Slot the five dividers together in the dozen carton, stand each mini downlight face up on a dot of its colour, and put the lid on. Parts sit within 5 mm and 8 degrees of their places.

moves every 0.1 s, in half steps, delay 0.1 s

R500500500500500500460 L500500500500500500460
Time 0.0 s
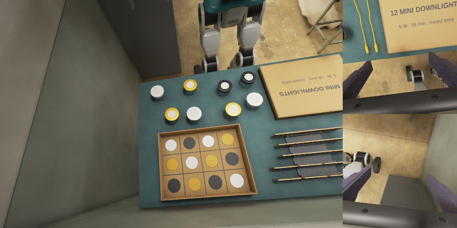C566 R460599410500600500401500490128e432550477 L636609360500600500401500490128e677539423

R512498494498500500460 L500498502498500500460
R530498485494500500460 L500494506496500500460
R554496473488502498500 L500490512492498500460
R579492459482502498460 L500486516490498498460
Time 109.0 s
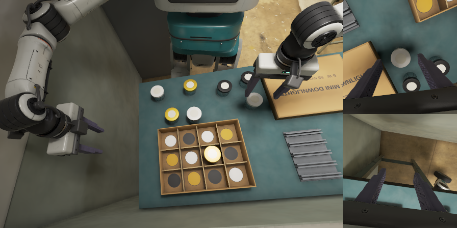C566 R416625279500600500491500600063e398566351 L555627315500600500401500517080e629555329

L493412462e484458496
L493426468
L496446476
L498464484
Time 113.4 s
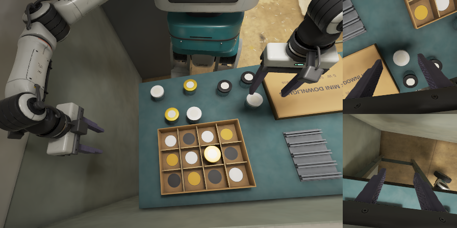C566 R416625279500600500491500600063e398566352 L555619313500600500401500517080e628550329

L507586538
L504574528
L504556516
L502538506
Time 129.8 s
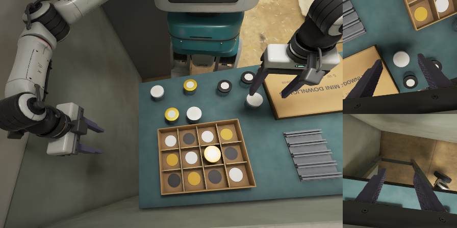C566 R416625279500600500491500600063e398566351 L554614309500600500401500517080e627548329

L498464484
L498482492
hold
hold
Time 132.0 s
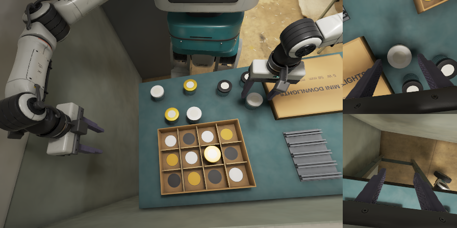C566 R416625279500600500491500600063e398566352 L556641320500600501401500517080e629558329

L496446476
L496430472
L495414464
L493406460
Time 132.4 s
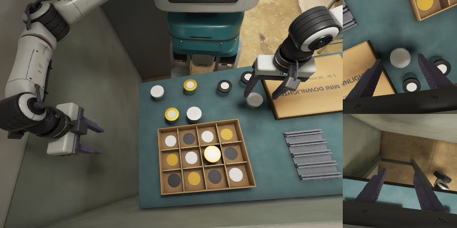C566 R416625279500600500491500600063e398566352 L555630316500600500401500517080e629554329

L493412462e484460496
L493426468
L496446476
L498464484
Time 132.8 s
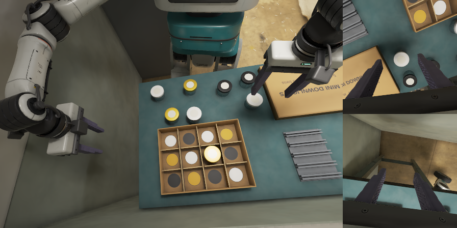C566 R416625279500600500491500600063e398566351 L554611308500600501401500517080e626547329

L500482492
hold
hold
hold
L500516508498498500500
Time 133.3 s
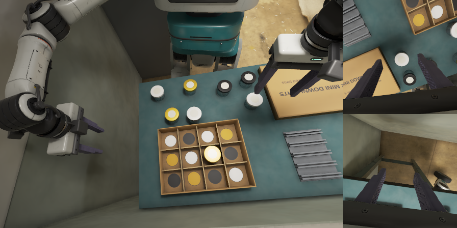C566 R416625279500600500491500600063e398566351 L554606306500600501401500517080e625545328

L502534516498496500500
L504554528500494500500
L507570538500494500500
L507584544500494500500
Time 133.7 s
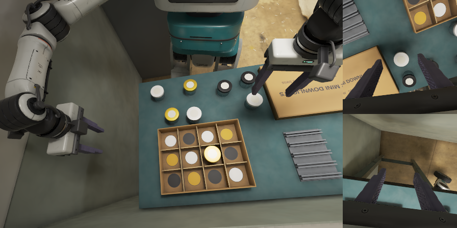C566 R416625279500600500491500600063e398566352 L554613309500600500401500514080e627548329

L507592544500492500500e512528504
L507586536500494500500
L504572528500496500500
L502556516
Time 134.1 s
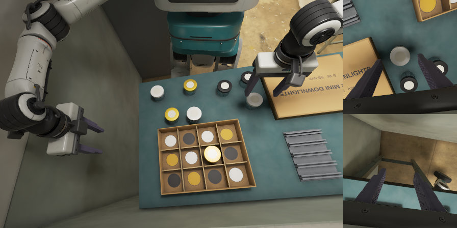C566 R416625279500600500491500600063e398566352 L556632318500600500400500509080e629554329

L502540508
L500520502
hold
hold
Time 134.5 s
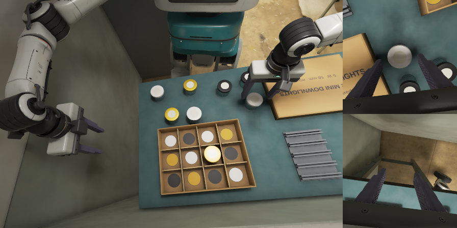C566 R416625279500600500491500600063e398566352 L556641320500600500400500508080e629558328

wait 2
L500486494
L498468486
L498446478
L497428470e498468506
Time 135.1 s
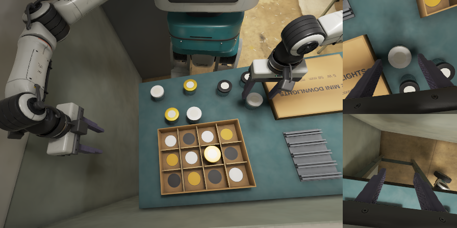C566 R416625279500600500491500600063e398566352 L556637319500600500400500508080e629557329

L497414462e494462504
L497406460e490464500
L497412462e488468498
L497426468
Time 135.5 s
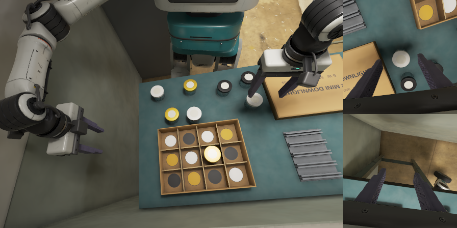C566 R416625279500600500491500600063e398566352 L555619311500600500400500508080e628550330

L498446476
L498464484
L498482490
L500494496
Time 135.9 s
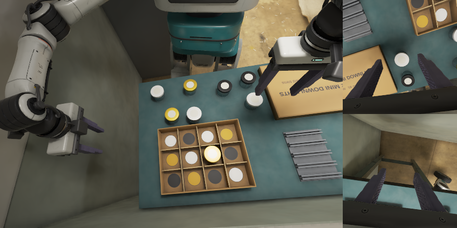C566 R416625279500600500491500600063e398566351 L555606306500600500400500508080e626545329

hold
hold
L500516508
L502534518
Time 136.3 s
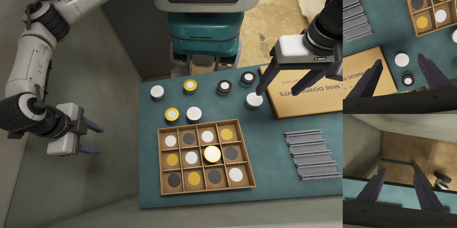C566 R416625279500600500491500600063e398566351 L555606305500600500400500508080e626545329

L505554530
L503572538
L503586544e516526506
L505592546e512526504
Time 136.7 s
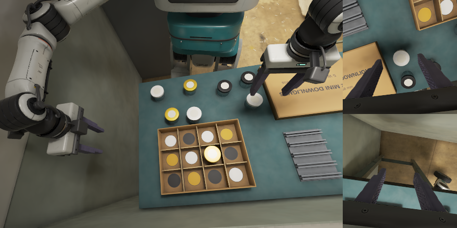C566 R416625279500600500491500600063e398566351 L555619312500600500400500508080e628550329

L505584538
L502574526
L500556514
L500538508
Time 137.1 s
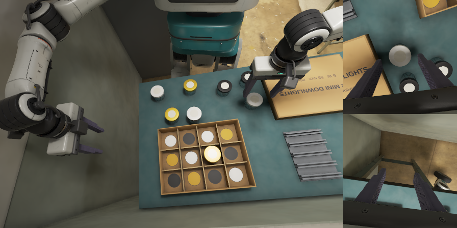C566 R416625279500600500491500600063e398566352 L556637320500600500400500508080e629556329

L500520504
hold
hold
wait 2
L500484492
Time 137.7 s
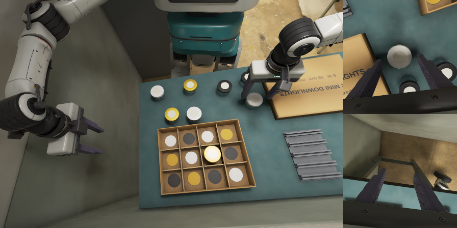C566 R416625279500600500491500600063e398566352 L556641321500600500400500508080e629558328

L500466484
L498448478
L497430470
L497414462e496464504
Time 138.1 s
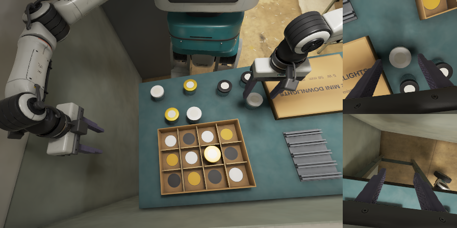C566 R416625279500600500491500600063e398566352 L556634317500600500400500508080e629556329

L495406460e492458502
L495412462
L497424468
L498446476
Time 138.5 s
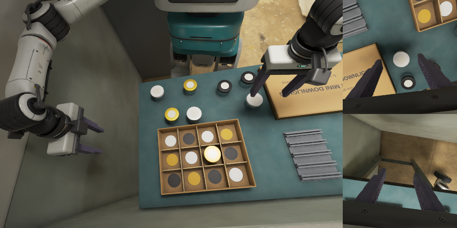C566 R416625279500600500491500600063e398566352 L555615309500600500400500508080e628548329

L500464484500498500500
L500482492
L500496498500500500500
hold
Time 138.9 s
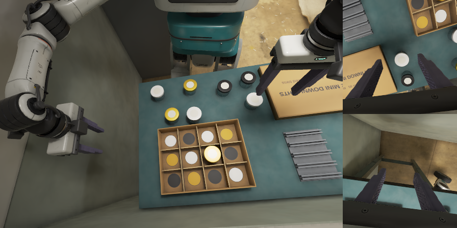C566 R416625279500600500491500600063e398566351 L555606305500600500400500507080e626545329

hold
L500516508500498500500
L502532516
L502554528500496500500
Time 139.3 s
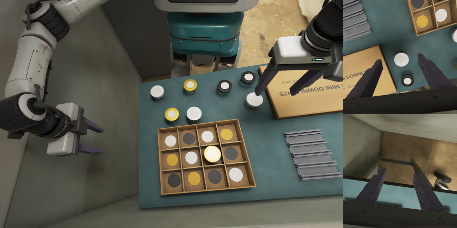C566 R416625279500600500491500600063e398566351 L555608307500600500400500507080e626546329

L503572538500494500500e512520506
L505584544500492500500e512524506
L503590544500492500500e512528502
L503586538500494500500
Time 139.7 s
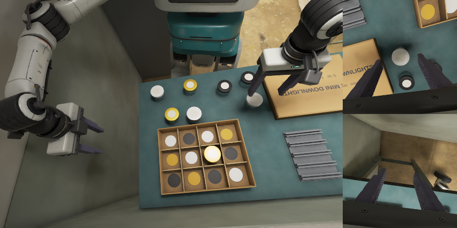C566 R416625279500600500491500600063e398566351 L556624315500600500400500502080e629551330

L502574528500496500500
L500556516
L500540506500498502500
L500520502
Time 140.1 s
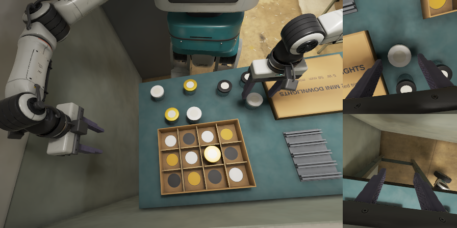C566 R416625279500600500491500600063e398566352 L556639320500600500400500500080e629557329

L500506500500500500500
hold
hold
L500484494
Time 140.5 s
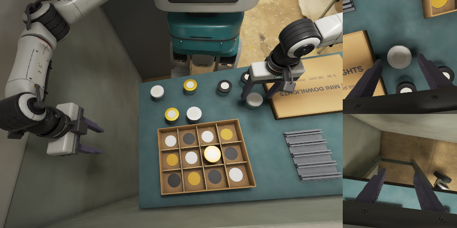C566 R416625279500600500491500600063e398566352 L556641320500600500400500499080e629558328

L500466486
L500446476
L501430470
L501414464e496464506
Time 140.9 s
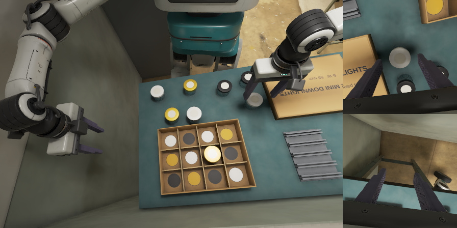C566 R416625279500600500491500600063e398566352 L556632316500600500400500499080e629556329

L501406460e492460504
L499412462
L499426468
L500444476
